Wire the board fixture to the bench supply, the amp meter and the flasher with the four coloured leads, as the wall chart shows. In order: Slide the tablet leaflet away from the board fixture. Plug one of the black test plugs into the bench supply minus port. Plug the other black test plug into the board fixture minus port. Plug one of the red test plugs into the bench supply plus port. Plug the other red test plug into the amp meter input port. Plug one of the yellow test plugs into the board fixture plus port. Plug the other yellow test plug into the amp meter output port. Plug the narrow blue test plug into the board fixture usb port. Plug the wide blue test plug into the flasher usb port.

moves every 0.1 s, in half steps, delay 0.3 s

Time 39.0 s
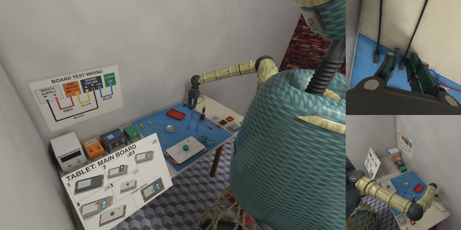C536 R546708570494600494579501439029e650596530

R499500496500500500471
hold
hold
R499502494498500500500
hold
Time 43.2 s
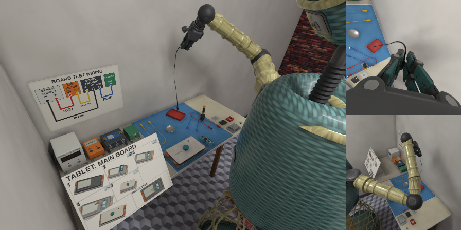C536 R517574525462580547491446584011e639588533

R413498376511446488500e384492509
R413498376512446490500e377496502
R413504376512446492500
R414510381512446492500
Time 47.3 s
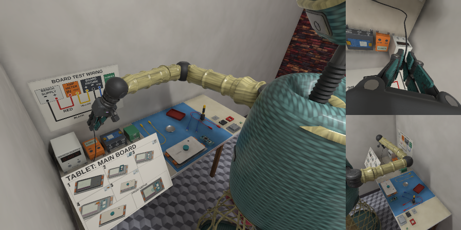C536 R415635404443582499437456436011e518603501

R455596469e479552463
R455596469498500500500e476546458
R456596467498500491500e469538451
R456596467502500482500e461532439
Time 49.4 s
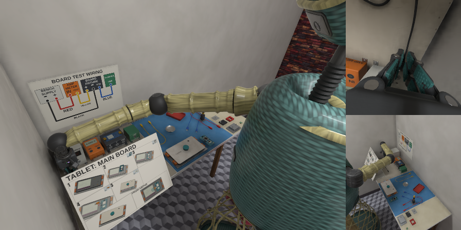C536 R380702390494600507424500435011e487627444

R500500502
R495500505
R493502507
R491502504
R491502506
R493500507
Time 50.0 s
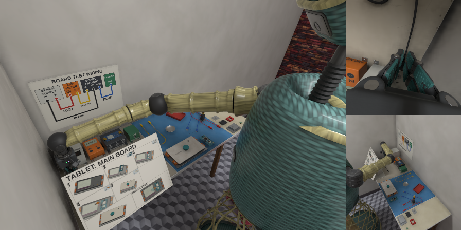C536 R379702391494600507424500435011e487627444

R493500507
R493500507
R493500507
R493498507
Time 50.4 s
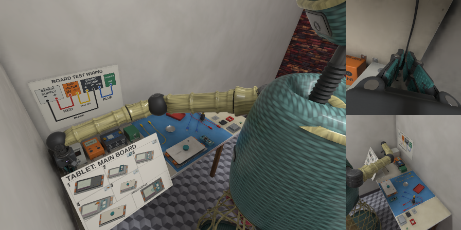C536 R377703392494600507424500435011e487626442

R492498511
R489498514
R486500518
R484500519
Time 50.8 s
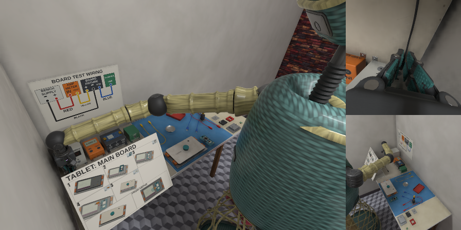C536 R376703393495600506424500435011e486626441

R481500523
R478500528
R500502502502500502500
hold
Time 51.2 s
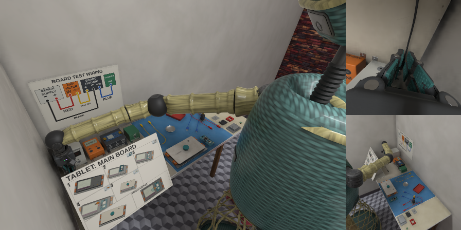C536 R376703393496600505424500435011e486626440

hold
R501496496
hold
hold
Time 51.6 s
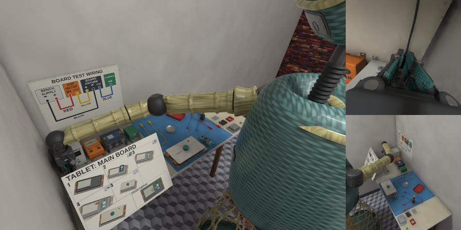C536 R376703394495600506424500436011e486626441

R500502500
R502498500502500502500
R502494500
R500494500
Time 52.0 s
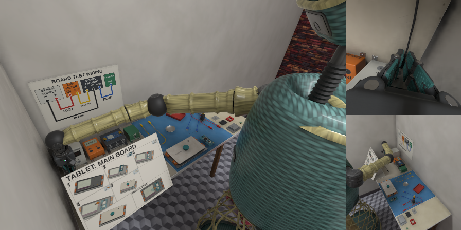C536 R376703393495600506424500436011e486626441

hold
R500500500
R497498504
R494498507
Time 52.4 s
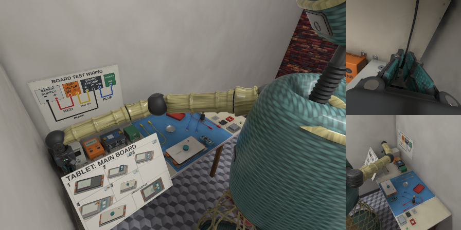C536 R376702393494600507424500435011e486626441

R492500509
R491500514
R488500518
R500502500
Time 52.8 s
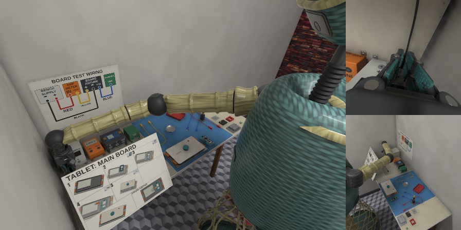C536 R375702394495600506424500436011e486625441

hold
hold
hold
hold
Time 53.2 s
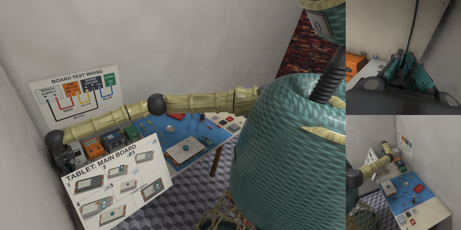C536 R375702394494600506424500436011e486625441

hold
hold
hold
hold
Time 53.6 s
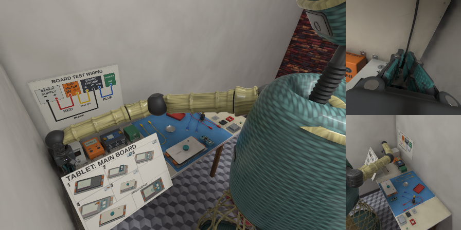C536 R375702394494600506424500435011e486626441

R500498502
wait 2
R502496500
hold
R502496500
R502496500
R497498504
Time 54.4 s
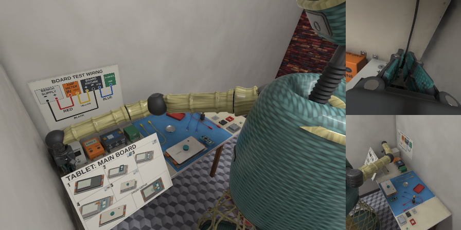C536 R376702394494600507424500435011e486625441

R494500507
R492500509
R492498511
R492498511
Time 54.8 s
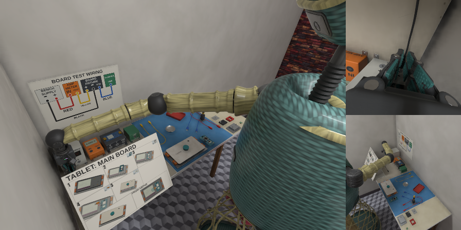C536 R376701394494600507424500436011e486625442

R500500500500500500500
R500500498502500502500
hold
hold
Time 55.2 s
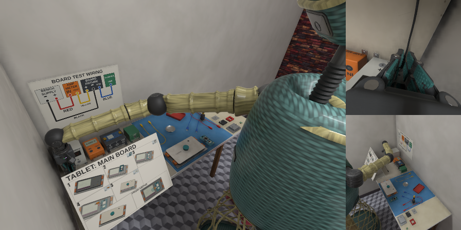C536 R375701395496600505424500435011e486625441

hold
hold
hold
R500498502502500500500
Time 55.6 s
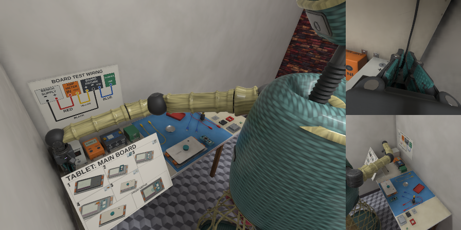C536 R375702395495600506424500436011e486625441

R497498505
R492498511
R489498514
R487498516
R486498518
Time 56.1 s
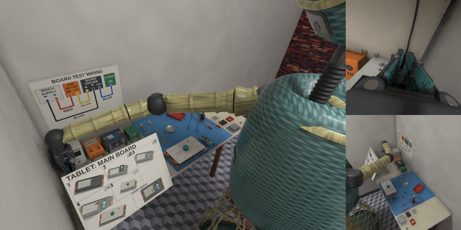C536 R375702395495600507424500436011e486625441

R500502500500500502500
R500500500501500504500
R500500502
hold
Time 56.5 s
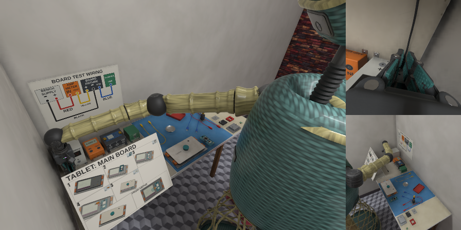C536 R375701395496600506423501436011e485625439

hold
R498500502
R500500500500500500500
hold
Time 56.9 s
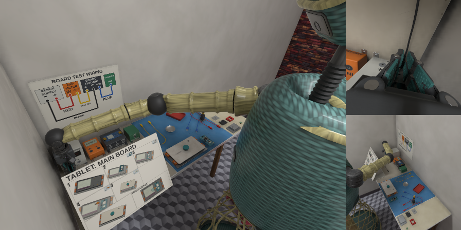C536 R375702395495600506424500436011e486625441

hold
hold
R500500500500500500510
R500500500500500500509
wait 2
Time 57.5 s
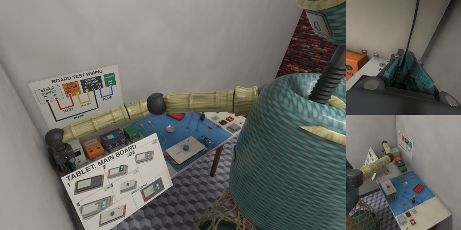C536 R375702395495600506423500436011e486625441

hold
R502500498
R503502496502500502500
hold
hold
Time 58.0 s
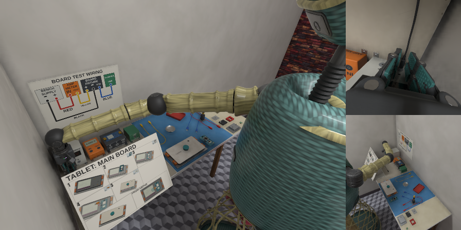C536 R375702395495600506423500436020e486625441

R500500500
R500500498500498500480
hold
R500500500500500500500
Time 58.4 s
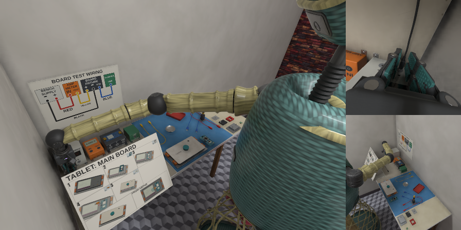C536 R375702395494600507423500436020e486625442

hold
hold
hold
hold
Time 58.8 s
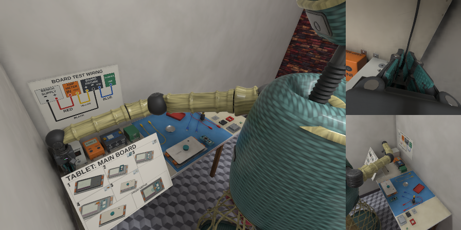C536 R375702395494600507424500435011e486625441

hold
R498500502
R495500505
R492500509
R489500512
R487500516
R484500517
R484500517
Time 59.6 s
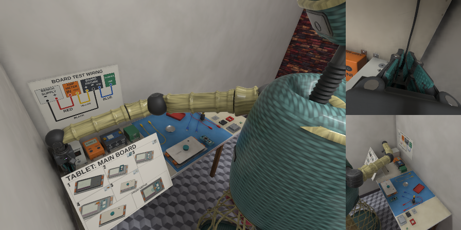C536 R375702395495600506424500435011e486625441

hold
R498502502502500502500
hold
hold
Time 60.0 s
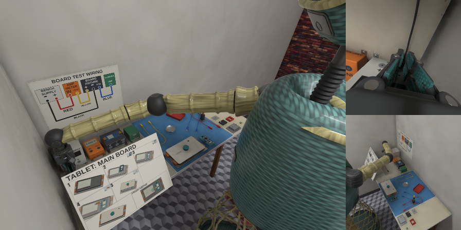C536 R375702395496600505424501436011e485625440

hold
R497502504
hold
R500502502505498505500
